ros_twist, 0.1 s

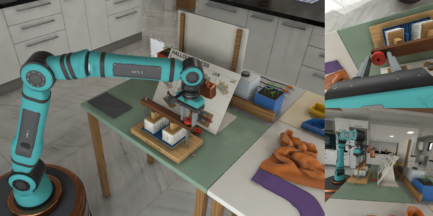R 739 -334 176, 0 0 -100, -36 93 0, 46. Camera 242 -1135 913, 35 73 -59, 90 -43 0

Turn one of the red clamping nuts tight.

twist: {linear: {x: 0.000, y: 0.000, z: 0.000}, angular: {x: -0.02, y: 0.01, z: 0.57}}
gripper: {position: 0.046}
